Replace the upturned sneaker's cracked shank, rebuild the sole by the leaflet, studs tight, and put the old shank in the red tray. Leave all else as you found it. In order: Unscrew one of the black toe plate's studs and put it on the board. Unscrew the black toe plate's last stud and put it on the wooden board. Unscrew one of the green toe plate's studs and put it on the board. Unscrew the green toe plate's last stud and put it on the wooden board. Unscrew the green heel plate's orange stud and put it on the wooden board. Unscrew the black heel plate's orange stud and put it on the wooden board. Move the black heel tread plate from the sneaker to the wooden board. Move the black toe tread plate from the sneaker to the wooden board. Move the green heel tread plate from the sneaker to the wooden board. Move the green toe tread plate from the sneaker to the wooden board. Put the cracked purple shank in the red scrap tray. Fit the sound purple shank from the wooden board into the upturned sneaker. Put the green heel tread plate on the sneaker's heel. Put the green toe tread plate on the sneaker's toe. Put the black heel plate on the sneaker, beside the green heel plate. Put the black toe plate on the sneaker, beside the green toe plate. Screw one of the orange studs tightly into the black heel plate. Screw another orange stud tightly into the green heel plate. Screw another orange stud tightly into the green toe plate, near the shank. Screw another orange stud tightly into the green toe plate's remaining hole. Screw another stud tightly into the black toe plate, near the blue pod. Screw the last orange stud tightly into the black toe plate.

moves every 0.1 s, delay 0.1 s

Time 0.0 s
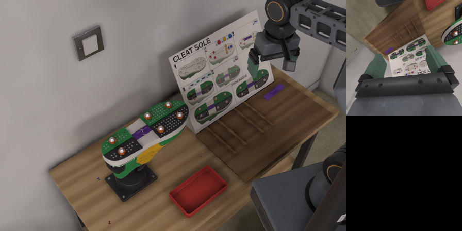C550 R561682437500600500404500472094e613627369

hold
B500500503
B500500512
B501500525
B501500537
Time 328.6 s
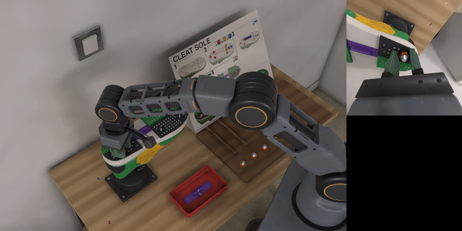C550 R460729403500600500480500402027e540655385

R500500500501443500500
R500500500501444500500
R501499500500444500500
R501500500500443500500
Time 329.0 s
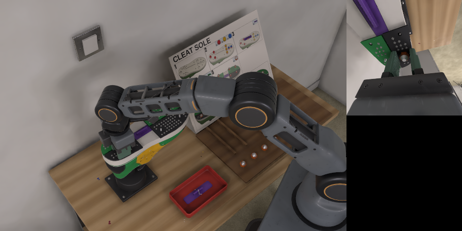C550 R460729403500600500562500422027e540655385

R500500500500443500500
R500500500500444500500
R500500500500444500500
R500500501500444500500
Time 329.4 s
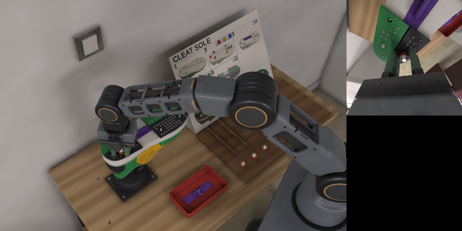C550 R460729403500600500600500497027e540655385

R500500500500456500473
R500500500500479501500
hold
hold
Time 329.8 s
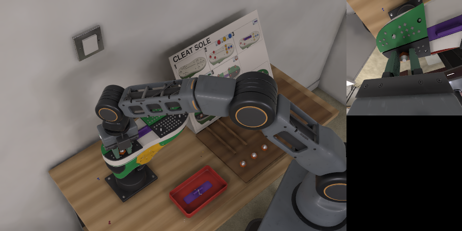C550 R460729403500600500588500547020e540655385

hold
hold
R500500500500513500500
R500500500500536500500
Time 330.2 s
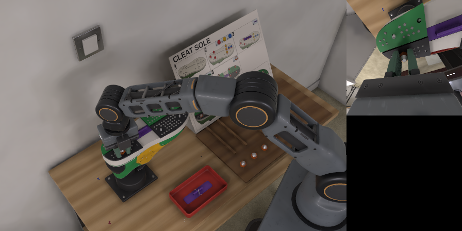C550 R460729403500600500590500544018e540655385

R500500500500552500500
R500500500500556500500
R500500500499556500500
R500500500499557500500
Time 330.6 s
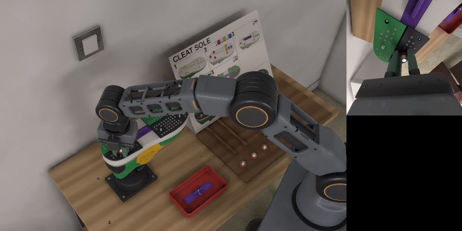C550 R460729403500600500595501469018e540655385

R500500500499557500500
R500500500499556500500
R500500500499556500500
R500500500499557500500
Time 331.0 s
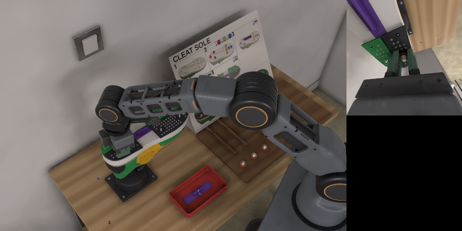C550 R460729403500600501537501407018e540655385

R500500500499557500500
R500500500499557500500
R500500500499556500500
R500500500499556501500
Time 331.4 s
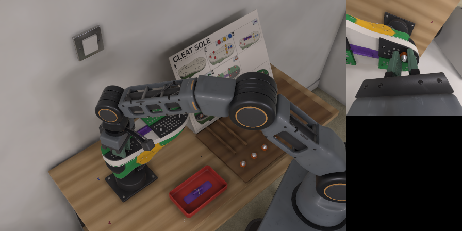C550 R460729403500600501453501412018e540655385

R500500500499557501500
R500500500499557500500
R500500500499557500500
R500500500499557501500
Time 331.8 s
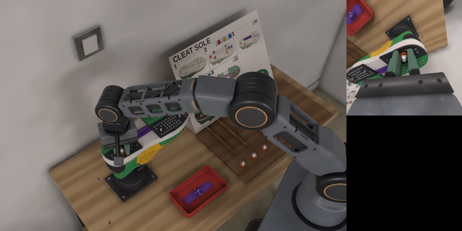C550 R460729403500600500402500480018e540655385

R500500500500556501500
R500500500500556500500
R500500500500556500500
R500500500500557500500
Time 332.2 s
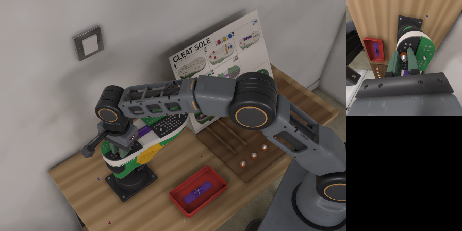C550 R460729403500600500421500562018e540655385

R500500500500557500500
R500500500500557500500
R500500500500543501510
R500500500500520501509
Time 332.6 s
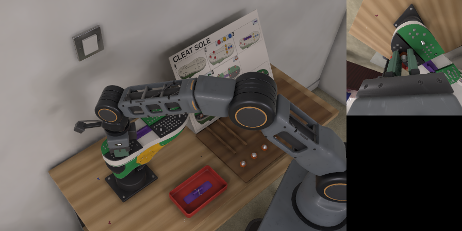C550 R460729403500600500494500600018e540655385

hold
hold
hold
hold
R500500500500487500500
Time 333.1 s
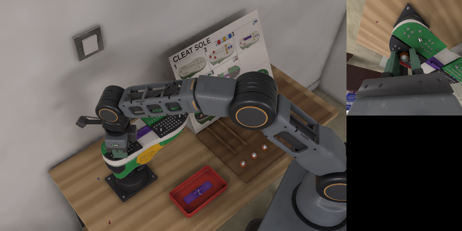C550 R460729403500600500504500600027e540655385

R500500500500464500500
R500500500500449500500
R500500501500444500500
R500500501500443500500
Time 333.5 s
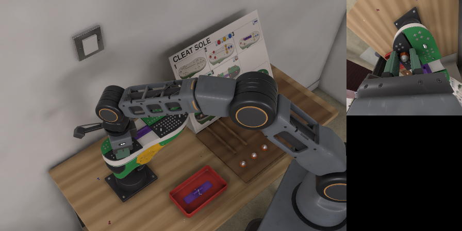C550 R460729403500600500459500591027e540655385

R500500500500444500500
R500499500501443500500
R500499500501443500500
R500500500500444500500
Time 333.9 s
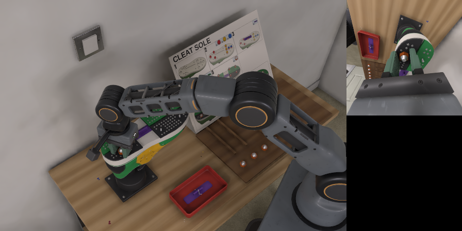C550 R460729403500600500404500526027e540655385

R500500500500443500500
R500500500500443500500
R500500500501443500500
R500500500501444500500
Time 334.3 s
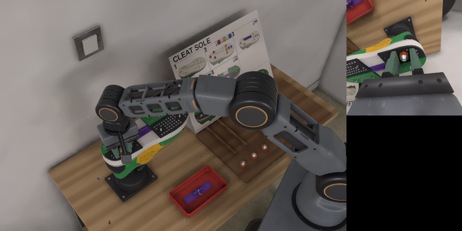C550 R460729403500600500418500443027e540655385

R500500500500444500500
R500500500500443500500
R500500500500443500500
R500500500501443500500
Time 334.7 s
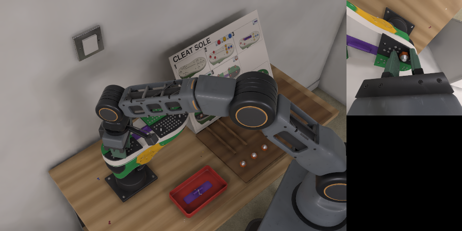C550 R460729403500600500491500400027e540655385

R500500500501443500500
R501500500500444500500
R501500500500444500500
R500500500501443500500
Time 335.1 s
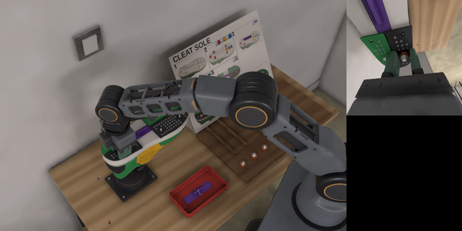C550 R460729403500600500570500429027e540655385

R500500500501443500500
R500500500500444500500
R500499501500444500500
R500500500500456500500
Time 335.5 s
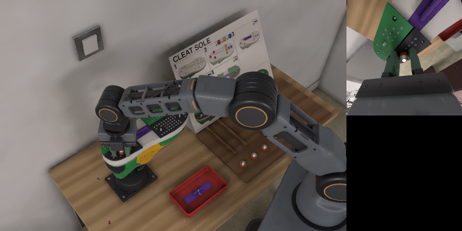C550 R460729403500600500600500508027e540655385

R500500500500479500500
hold
hold
R500500500500500500473
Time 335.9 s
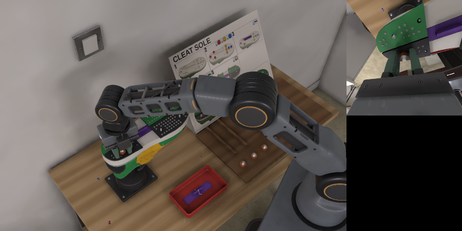C550 R460729403500600500589500547027e540655385

hold
hold
hold
hold
hold
